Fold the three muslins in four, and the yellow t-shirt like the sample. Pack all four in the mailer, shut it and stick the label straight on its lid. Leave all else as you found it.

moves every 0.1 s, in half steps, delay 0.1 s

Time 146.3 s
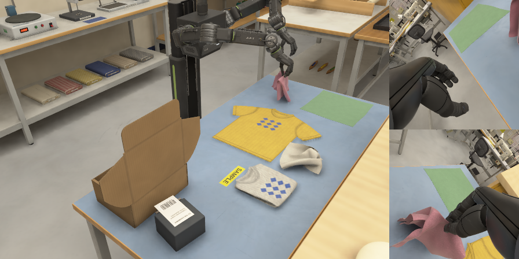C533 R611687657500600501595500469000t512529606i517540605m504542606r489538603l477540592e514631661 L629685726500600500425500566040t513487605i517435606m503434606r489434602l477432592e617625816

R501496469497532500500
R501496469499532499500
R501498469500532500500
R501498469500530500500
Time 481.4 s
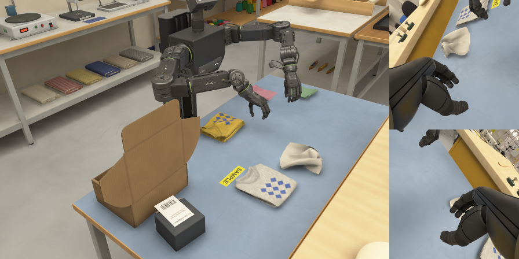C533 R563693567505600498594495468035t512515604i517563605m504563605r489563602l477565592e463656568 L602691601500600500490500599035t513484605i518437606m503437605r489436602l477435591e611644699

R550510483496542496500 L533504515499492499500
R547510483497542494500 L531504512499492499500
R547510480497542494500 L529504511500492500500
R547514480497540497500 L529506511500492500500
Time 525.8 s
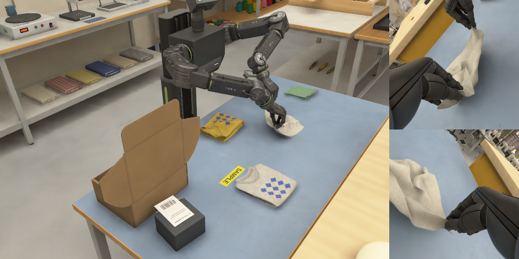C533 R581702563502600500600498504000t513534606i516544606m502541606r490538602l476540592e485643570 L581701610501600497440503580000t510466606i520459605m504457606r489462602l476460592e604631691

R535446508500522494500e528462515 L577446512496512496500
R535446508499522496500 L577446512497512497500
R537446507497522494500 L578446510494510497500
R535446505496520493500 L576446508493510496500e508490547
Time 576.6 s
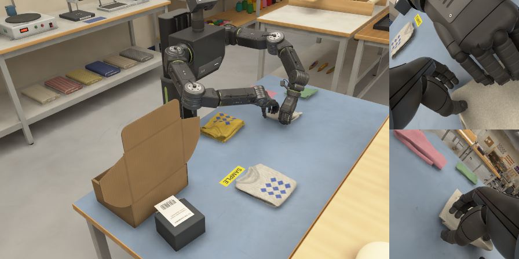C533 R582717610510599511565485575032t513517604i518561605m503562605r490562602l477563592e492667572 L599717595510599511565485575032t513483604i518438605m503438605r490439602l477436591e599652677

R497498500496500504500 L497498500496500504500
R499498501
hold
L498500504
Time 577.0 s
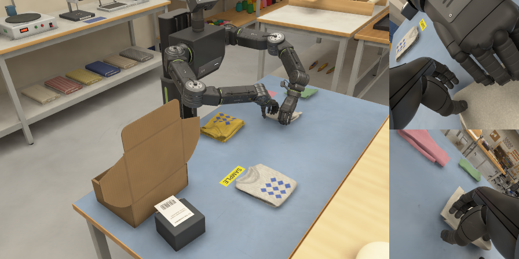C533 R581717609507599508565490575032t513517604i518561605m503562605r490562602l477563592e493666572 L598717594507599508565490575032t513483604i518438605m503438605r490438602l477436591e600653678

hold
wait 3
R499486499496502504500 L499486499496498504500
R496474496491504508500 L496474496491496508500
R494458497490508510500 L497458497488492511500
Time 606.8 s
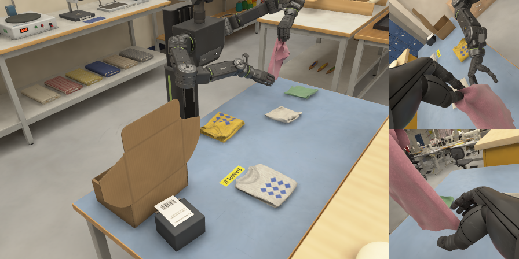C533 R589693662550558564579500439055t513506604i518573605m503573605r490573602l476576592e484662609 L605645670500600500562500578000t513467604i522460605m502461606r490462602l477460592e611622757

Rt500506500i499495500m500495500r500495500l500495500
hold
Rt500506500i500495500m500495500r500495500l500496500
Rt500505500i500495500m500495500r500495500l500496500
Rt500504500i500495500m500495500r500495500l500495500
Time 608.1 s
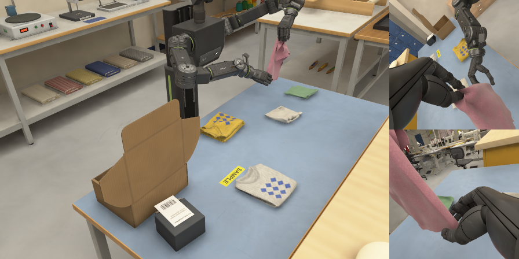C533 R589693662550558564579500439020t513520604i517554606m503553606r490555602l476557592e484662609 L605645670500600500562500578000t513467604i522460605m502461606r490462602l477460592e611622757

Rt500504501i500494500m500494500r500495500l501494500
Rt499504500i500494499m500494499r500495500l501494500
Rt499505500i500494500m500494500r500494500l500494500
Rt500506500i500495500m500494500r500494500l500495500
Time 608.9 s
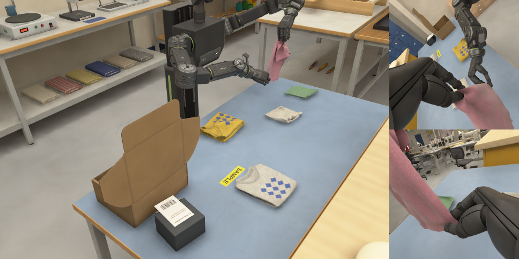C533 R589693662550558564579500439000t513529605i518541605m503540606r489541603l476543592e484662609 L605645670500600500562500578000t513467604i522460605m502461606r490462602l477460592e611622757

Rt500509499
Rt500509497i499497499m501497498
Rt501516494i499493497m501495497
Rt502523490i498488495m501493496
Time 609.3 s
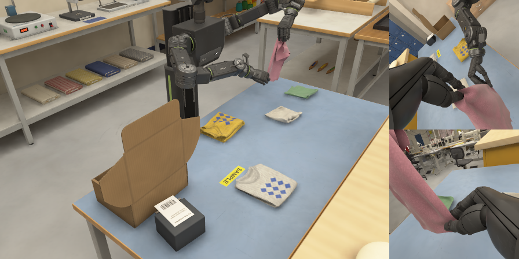C533 R589693662550558564579500439000t513531606i518543606m503540607r490538603l477540592e484662609 L605645670500600500562500578000t513467604i522460605m502461606r490462602l477460592e611622757

Rt502524490i499488495
hold
hold
hold
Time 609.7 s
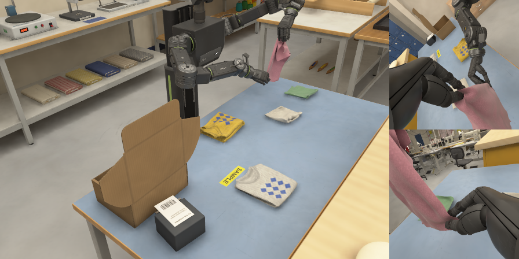C533 R589693662550558564579500439000t513535605i522541605m502539606r490538603l477540592e484662609 L605645670500600500562500578000t513467604i522460605m502461606r490462602l477460592e611622757

hold
hold
hold
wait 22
R494498497497500503500 L500500506500496500500
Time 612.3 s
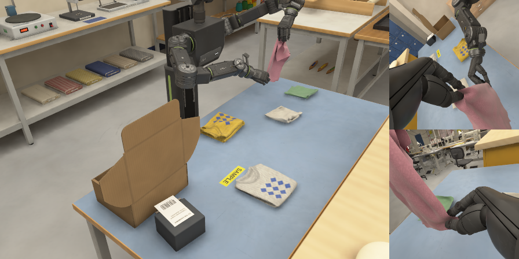C533 R589693662550558564579500439000t513535605i523541605m502539606r490538603l477540592e484662609 L605645670500600500562500578000t513467604i522460605m502461606r490462602l477460592e611622757

R492498491494500503500 L501504507500490500500
R488498487491500505500 L503508509499484499500
R486496483488500508500 L504510510500478500500
R484494480488500511500 L505512511500472500500
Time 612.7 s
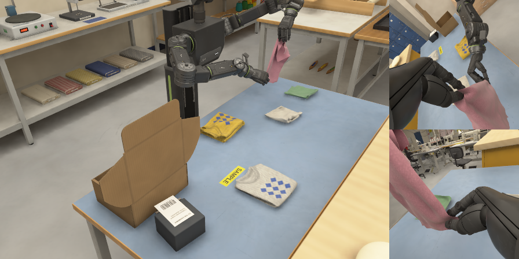C533 R588693660549561562579500439000t514535605i523541605m502539606r490538603l477540592e483660609 L605646671500600500557500582000t513467604i522460605m502461606r490462602l477460592e612623759

R482492478485500511500 L507516513500470500500
R482492478484500512500 L505518511500468500500e499494531
R482490478484500512500 L505518511500468500500e498492530
R482490478484500512500 L505518511500468500500e496492528
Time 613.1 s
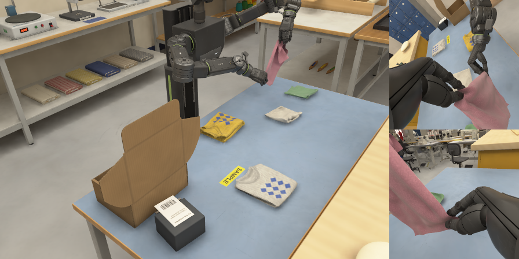C533 R585692656544570556579500438000t514535605i523541605m502539606r490538603l477540592e482654609 L607649673500600500540500592000t513467604i522460605m502461606r490462602l477460592e612622765

R482490478484500512500 L504520510499468499500
R484490480484500512500 L504522510499468499500
R484488480484500512500e498460504 L503522509500468500500
R484488480484500512500e498464504 L503522509500468500500
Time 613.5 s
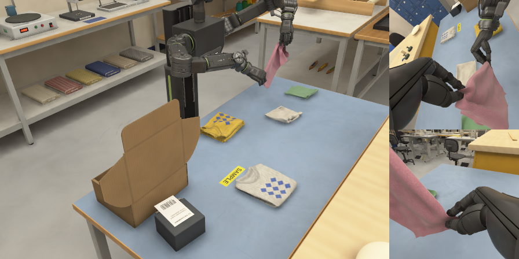C533 R581691652539578549579500439000t514535605i523541605m502539606r490538603l477540592e480648609 L608654675500600500521500598000t513467604i522460605m502461606r490462602l477460592e611621770

R484486480484500512500 L501522507500468500500
R485486481483500514500 L500522506499468499500
R488486484483500514500 L498520504500468500500
R489486485483500514500 L498520504500468500500
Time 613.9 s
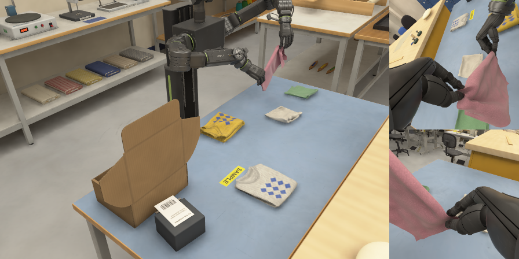C533 R579689647532585541579499439000t514536604i523541605m502539606r490538603l477540592e479642609 L608658676500600500501500600000t513467604i522460605m502461606r490462602l477460592e610620773

R489488485483500514500 L500520506500468500500
R489486485483500514500 L498522504499468499500e489482502
R489484485483500514500 L497522506500468500500
R489482488483500514500 L497522506500468500500
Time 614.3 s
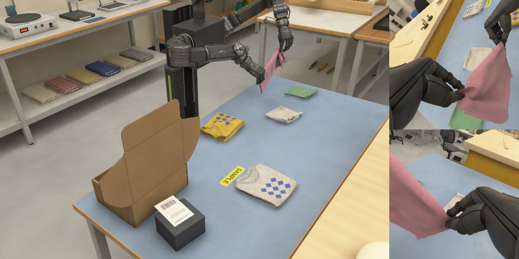C533 R577687644525592532579500439000t514536604i523541605m502539606r490538603l477540592e480638610 L609662676500600500481500598000t513467604i522460605m502461606r490462602l477460592e609618775

R489482488483500514500 L498522504500468500500
R491480487483500514500e512466510 L498524504499468499500
R491480487483500514500 L498524504500468500500
R491478487483500514500 L497526506500468500500
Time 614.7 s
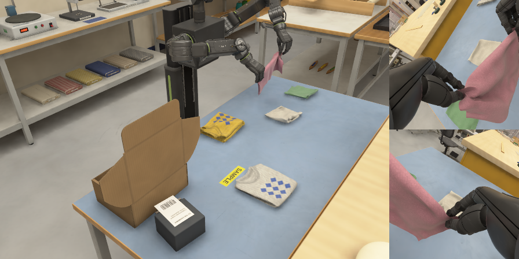C533 R575684641517596521579500439000t514536604i523541605m502539606r490538603l477540592e481633612 L608666677500600499461501592000t513467604i522460605m502461606r490462602l477460592e607615774

R489480488481500515500 L496526504500468500500
R490478490481500515500 L497526503500468500500
R490478490483500514500 L497526503500468500500
R492478491484500512500 L497524503501470499500
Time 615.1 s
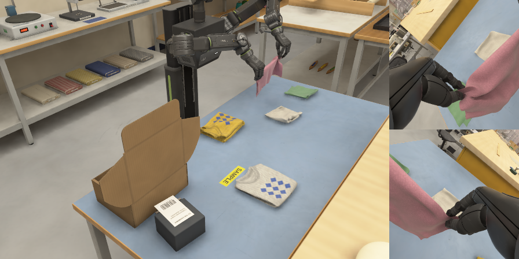C533 R573680639508599510579500439000t514536604i523541605m502539606r490538603l477540592e483628613 L608671677500600499444500583000t513466604i522460605m502461606r490462602l477460592e606613771

R492480491485502511500 L497522503500472497500e505506479
R493482493487500509500e509476513 L497518503499478499500
R496486496490500507500e508474514 L497514503500482500500
hold
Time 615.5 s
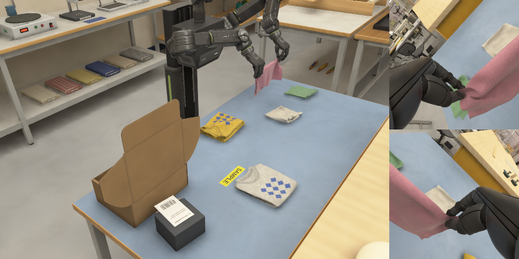C533 R572677637502600502579500438000t514536604i523542605m502539606r490538603l477540592e485624615 L608675678500600499431501572000t513466604i523460605m502461606r490462602l477460592e607613768

R497496500497500503500
R497498500 L499500501
hold
hold
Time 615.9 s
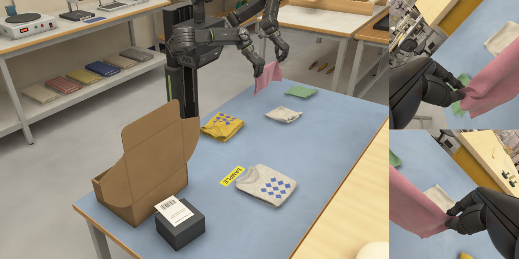C533 R571676636500600500579500439000t514536604i523542605m502539606r490538603l477540592e485621617 L608676678500600500429500570000t513466604i523460605m502461606r490462602l477460592e607613767

hold
hold
hold
hold
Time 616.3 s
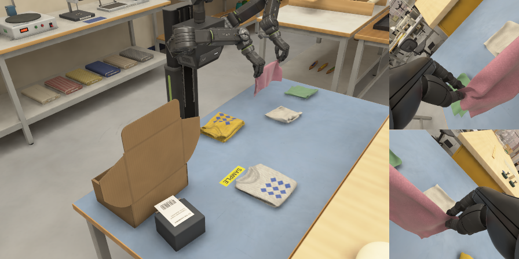C533 R571676636500600500579500438000t514536604i523542605m502539606r490538603l477540592e485621617 L608676678500600500429500570000t513466604i523460605m502461606r490462602l477460592e607613767

hold
hold
hold
hold
B501497500
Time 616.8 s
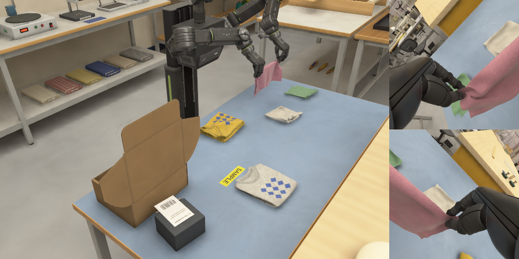C533 R571676636500600500579500438000t514536604i523542605m502539606r490538603l477540592e485621617 L608676678500600500429500570000t513466604i523460605m502461606r490462602l477460592e607613767

B503490500
B506479500
B509469500
B512460499
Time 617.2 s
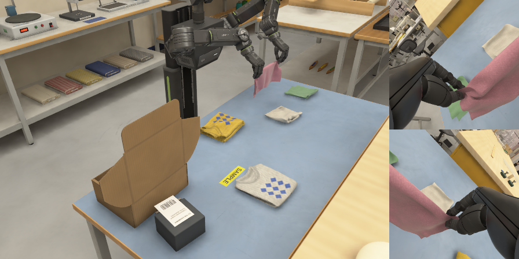C533 R569676631500600499579500438000t514536604i523542605m502539606r490538603l477540592e483621612 L606676673500600499429500570000t513466604i523460605m502461606r490462602l477460592e605613762

B514452499
B516446500
B517441500
B518438499
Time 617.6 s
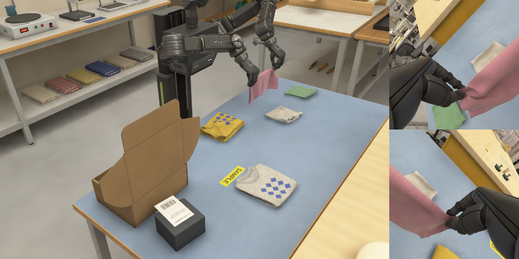C533 R559676610500600500579500438000t514536604i523542605m502539606r490538603l477540592e474621593 L596676651500600500429500570000t513466604i523460605m502461606r490462602l477460592e596613743

B518436499
B518437499
B518439500
B517443500
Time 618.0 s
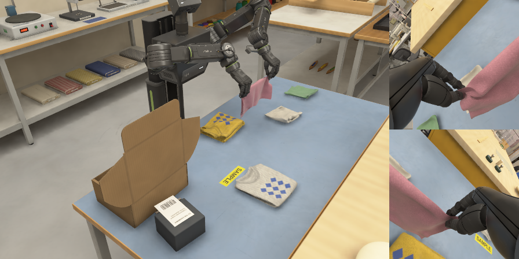C533 R547677583500600500579500438000t514536604i523542605m502539606r490538603l477540592e462621567 L583676624500600500429500570000t513466604i523460605m502461606r490462602l477460592e584613717

B515448499
B513455499
B510464500
B508473500
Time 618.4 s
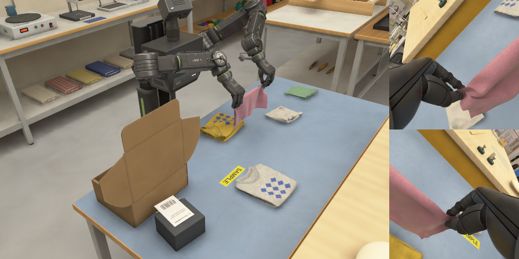C533 R537677562500600500579500438000t514536604i523542605m502539606r490538603l477540592e452621545 L573676603500600500429500570000t513466604i523460605m502461606r490462602l477460592e574613695

B505483500
hold
hold
hold
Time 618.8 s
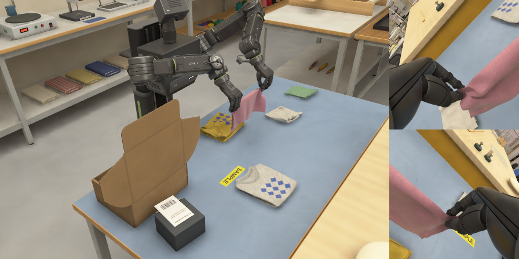C533 R534677557500600500579500438000t514536604i523542605m502539606r490538603l477540592e448621538 L571676598500600500429500570000t513466604i523460605m502461606r490462602l477460592e570613688

hold
hold
hold
hold
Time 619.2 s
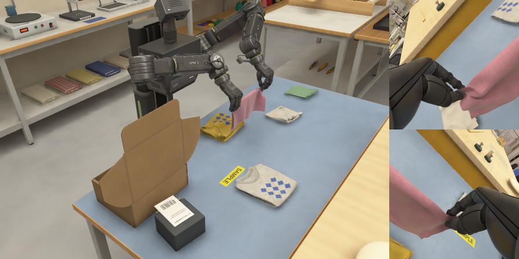C533 R534677557500600500579500438000t514536604i523542605m502539606r490538603l477540592e448621538 L571676599500600500429500570000t513466604i523460605m502461606r490462602l477460592e570613688

hold
hold
hold
hold
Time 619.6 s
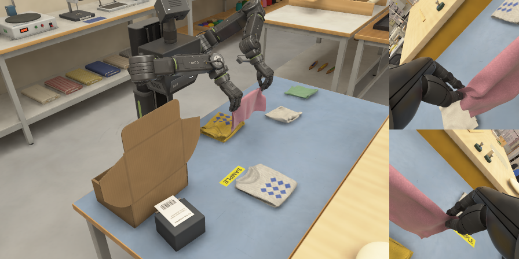C533 R535676557500600500579500438000t514536604i523542605m502539606r490538603l477540592e448621538 L571676599500600500429500570000t513466604i523460605m502461606r490462602l477460592e570613688

hold
hold
hold
hold
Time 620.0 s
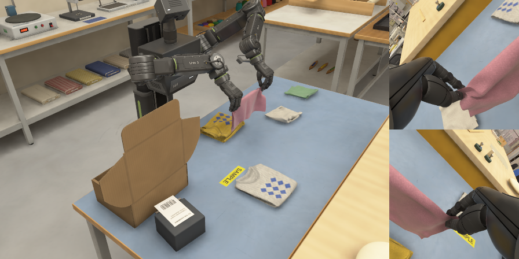C533 R535676557500600500579500438000t514536604i523542605m502539606r490538603l477540592e448621538 L571676599500600500429500570000t513466604i523460605m502461606r490462602l477460592e570613688

hold
hold
hold
hold
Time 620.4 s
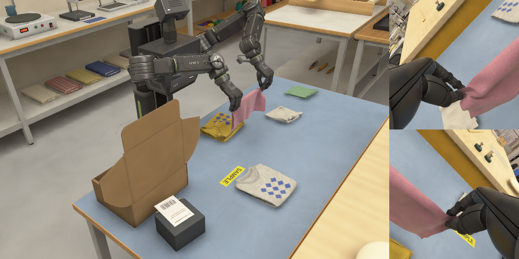C533 R535676557500600500579500438000t514536604i523542605m502539606r490538603l477540592e448621538 L571676599500600500429500570000t513466604i523460605m502461606r490462602l477460592e570613688

hold
hold
hold
hold
hold
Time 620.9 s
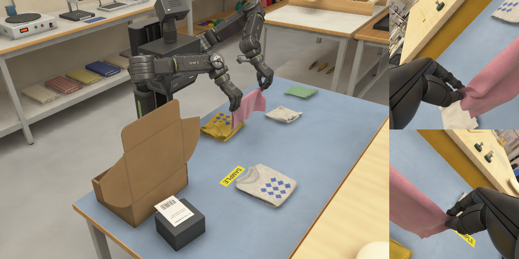C533 R535676557500600500579500438000t514536604i523542605m502539606r490538603l477540592e448621538 L571676599500600500429500570000t513466604i523460605m502461606r490462602l477460592e570613688

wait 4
R496504501 L497504503
R496512501 L494512503
R493520501 L493520504
R493526501 L491526503
R490530501 L490530504500498500500
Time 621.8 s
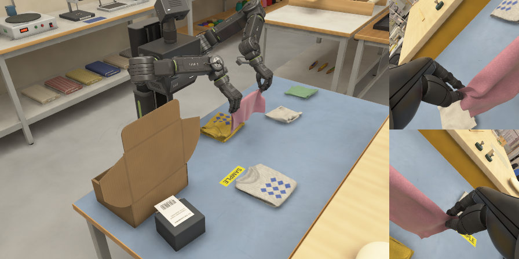C533 R534679557500600500579500438000t514536604i523542605m502539606r490538603l477540592e448622538 L571679599500600500429500570000t513466604i523460605m502461606r490462602l477460592e571614687

R490530501 L490530504
R492524500500498500500 L491524503
R493518501 L494520503
R494512503
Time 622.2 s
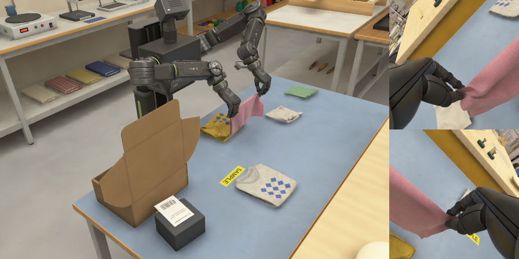C533 R533684557500600500579500439000t514536604i523542605m502539606r490538603l477540592e448625536 L569684599500600500428500570000t513466604i523460605m502461606r490462602l477460592e572615686

L497504503
R499500501
hold
hold
hold
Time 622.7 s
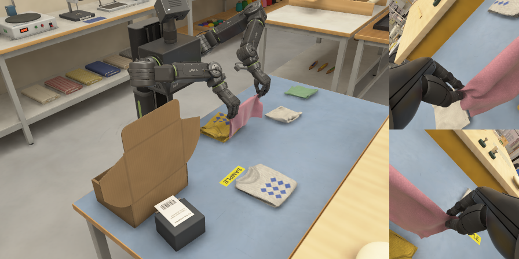C533 R532685557500600500579500439000t514536604i523542605m502539606r490538603l477540592e448626536 L569685599500600500428500570000t513466604i523460605m502461606r490462602l477460592e572616685

R526514478 L528516480500498500500
R554530458e538518500 L554532458e518538464
R570550443501502501500e551528502 L571552444503498503500e523552448
R568562441504502504500e558534503 L571564441504500504500
R564572445505500506500e557544502 L565572447505500506500
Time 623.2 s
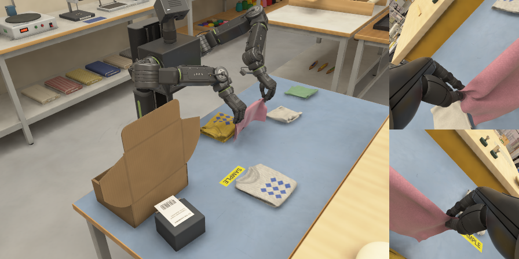C533 R540690551499600501579501439000t514536604i523542605m502539606r490538603l477540592e453628536 L576690593499600501428499569000t513466604i523460605m502461606r490462602l477460592e575621680

R558576448505500506500e559548505 L560576450505500506500
R558578448507500507500 L558578451507500507500
R558578448508500509500 L560578450508500509500
R560578447510500510500 L560578450510500510500
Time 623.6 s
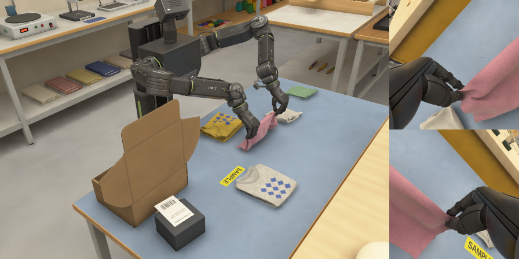C533 R551703541494600505578508439000t514536604i523542605m502539606r490538603l477540592e464636537 L588703584494600506428492569000t513466604i523460605m502461606r490462602l477460592e577630669

R555574451510500510500 L555574451510500510500
R538552467507500507500 L536552469507500507500
L516524485
hold
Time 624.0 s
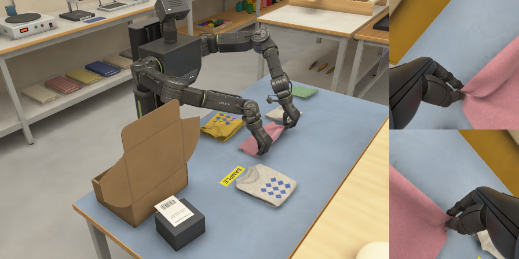C533 R561717533486598511578518439000t514536604i523542605m502539606r490538603l477540592e475647541 L598717575487598512429482568000t513466604i523460605m502461606r490462602l477460592e576642657

hold
hold
hold
hold
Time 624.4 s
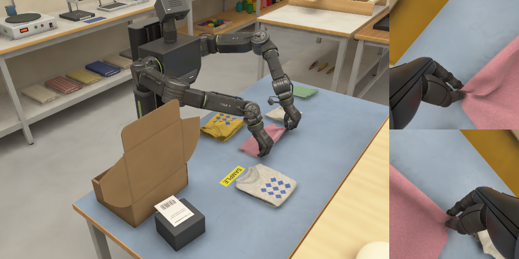C533 R561717533487598511578518439000t514536604i523542605m502539606r490538603l477540592e476648541 L598717575487598512429482568000t513466604i523460605m502461606r490462602l477460592e576643656

L500500500
hold
hold
hold
R501500499499500499500t501516493i494492496m502496497r500502500l500501500 L500500500499500499500t502484493i494508496m502504497r500497500l499498500
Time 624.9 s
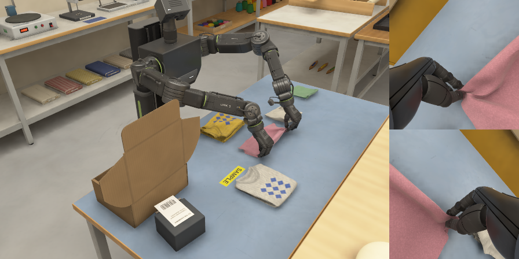C533 R561717532487598511578517439000t514536604i523542605m502539606r490538603l477540592e476648541 L598717575487598512429482568000t513466604i523460605m502461606r490462602l477460592e576643656

R506500497t500503497i495500499m501505499r500507500l498510501 L501500499t501497497i496499499m501494499r500493500l498492501
R507500496497500497500t499487500i497512500m501520501r499519500l499519501 L501500499497500497500t500511500i497485501m501482500r499480501l499479501
R507498496497500497500t499480501i498517500m500519500r499518500l500520500 L503498497497500497500t501517501i499483501m501481500r499479501l501479500
R507498496496500496500t500480501i498517499m501515499r501512500l501512499 L503498497497500497500t500517501i499482499m501485499r500485500l502487499
